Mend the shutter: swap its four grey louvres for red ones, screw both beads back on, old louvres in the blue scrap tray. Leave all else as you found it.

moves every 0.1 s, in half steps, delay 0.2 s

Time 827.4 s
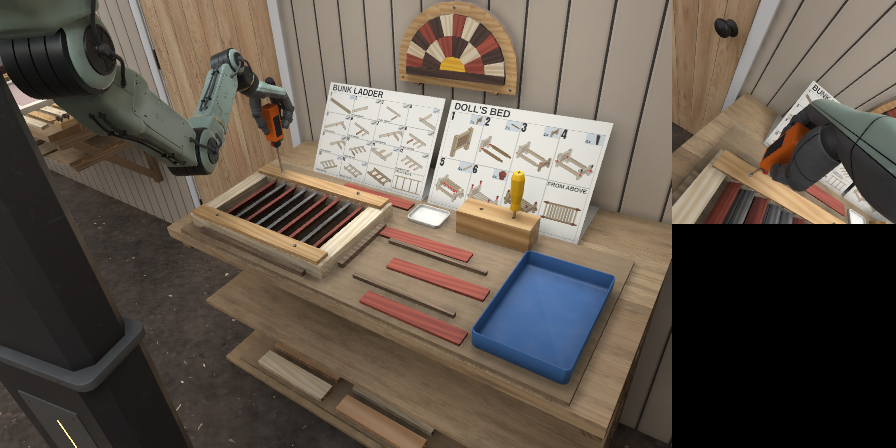C534 R436650607502600502561497579035t519530648i528584650m505585650r484578645e410615497

hold
hold
R501528498
hold
hold
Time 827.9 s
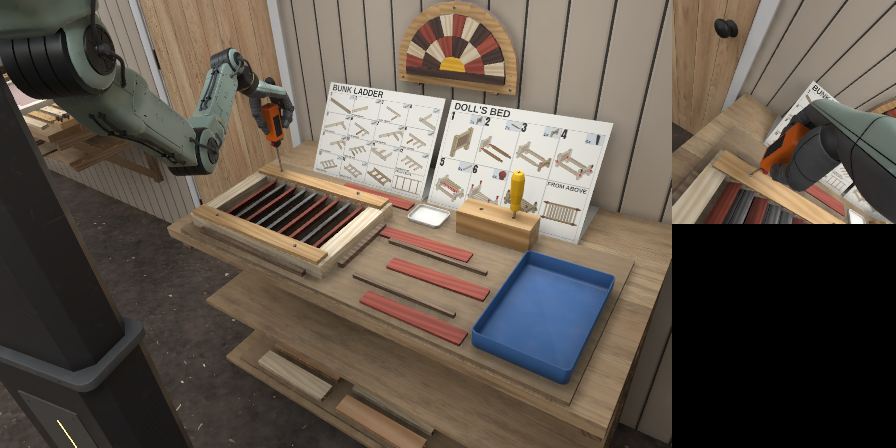C534 R436650607502600502561497579035t519530648i528584650m505585650r484578645e410615497

hold
hold
hold
hold
hold
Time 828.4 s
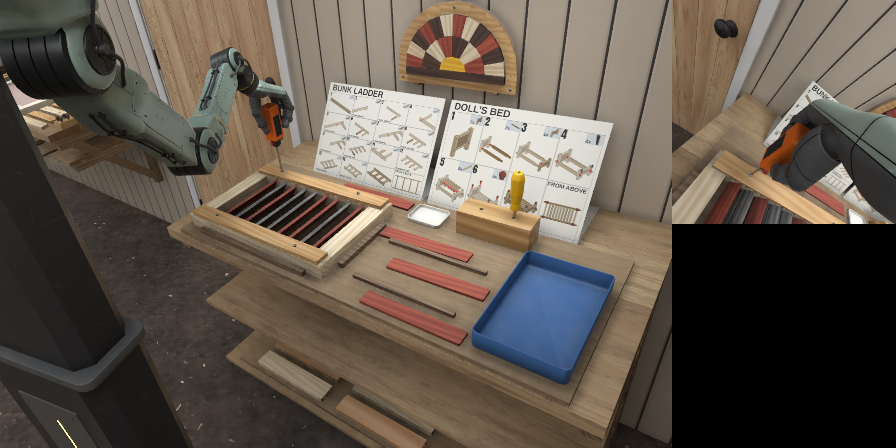C534 R436650607502600502561497579035t519530648i528584650m505585650r484578645e410615497

hold
hold
R500498496
R495470491
R474458469
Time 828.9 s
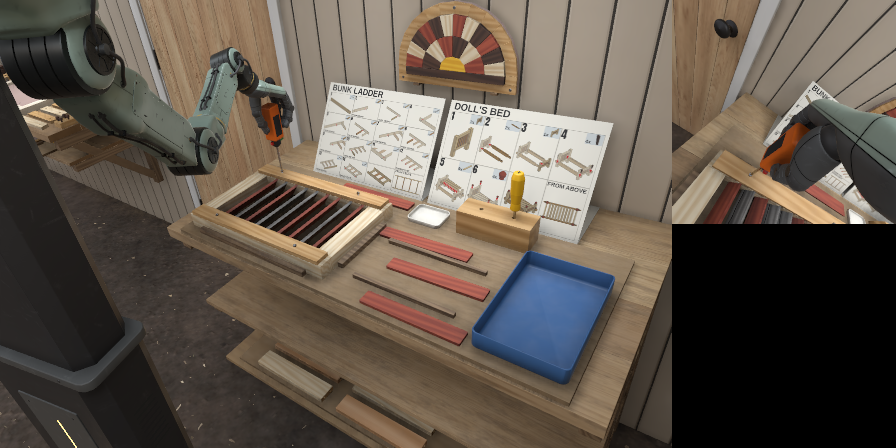C534 R436650607502600502561498579035t519530648i528584650m505585650r484578645e410615497

R448462434
R429478408
R423488401
R423496401
R424498404
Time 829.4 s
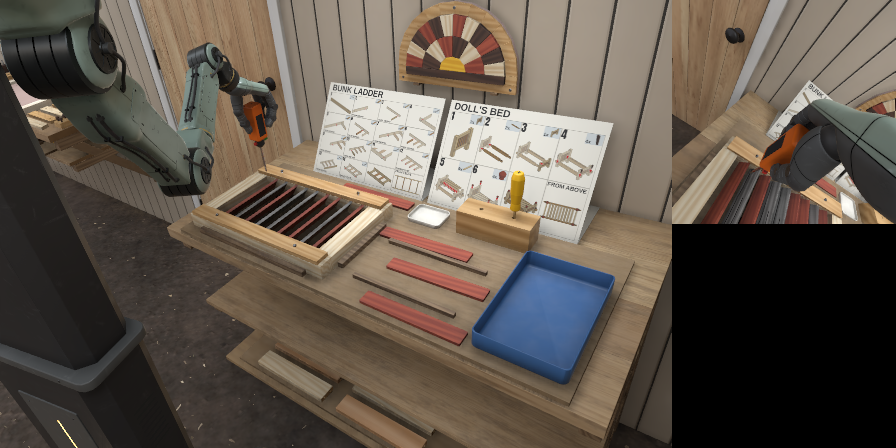C534 R424642592502600502561497579036t519530648i528584650m505585650r484578645e405622489

R422496403
R421494401
R426496405
R432500414
R453516438
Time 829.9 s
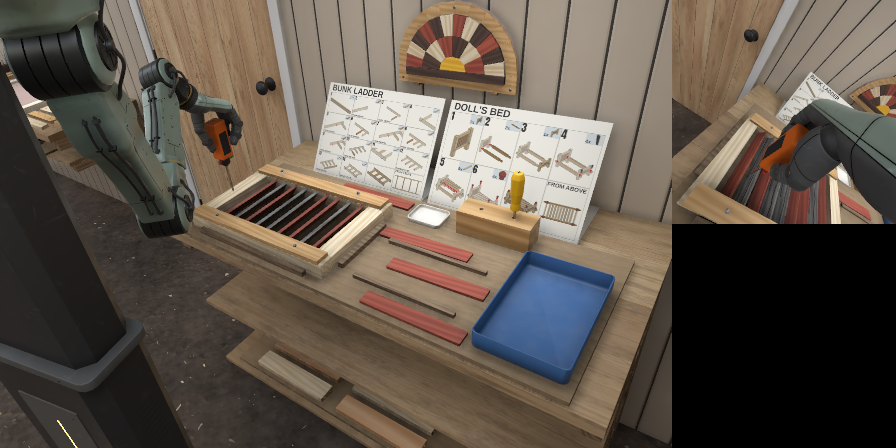C534 R403641565502600502561497579036t519530648i528584650m505585650r484578645e397634469

R472530464
R487522484
R496508494
hold
hold
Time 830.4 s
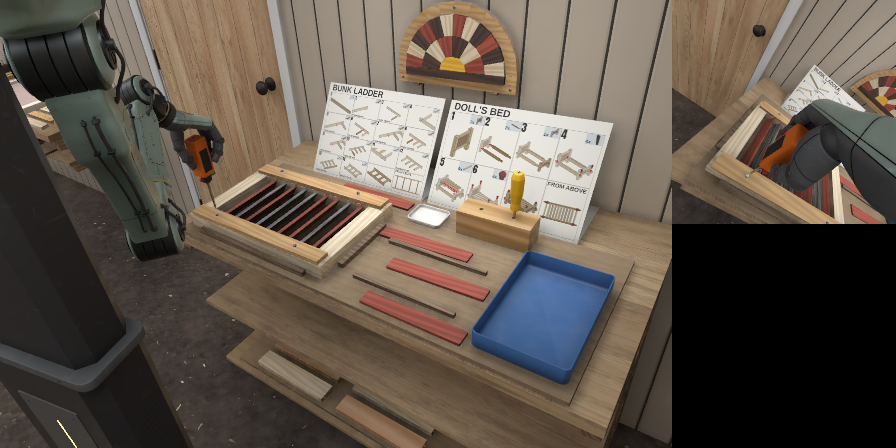C534 R394646553502600502561498579036t519530648i528584650m505585650r484578645e394639457

R498502499
R498510499
R500514500
R500514500
R500514500
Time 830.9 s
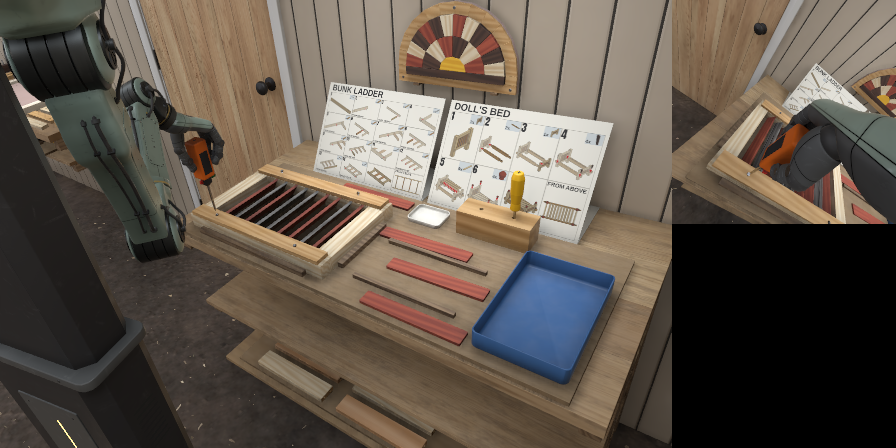C534 R393648552502600501561498579036t519530648i528584650m505585650r484578645e394639456

R501514498
R501518498
R500520500
R501520498
R501520498
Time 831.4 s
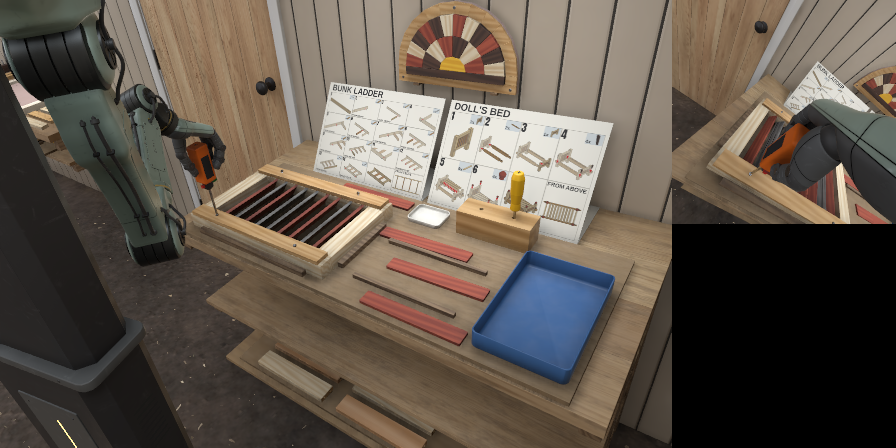C534 R394651553502600502561497579035t519530648i528584650m505585650r484578645e395639454

hold
hold
hold
hold
R500520500
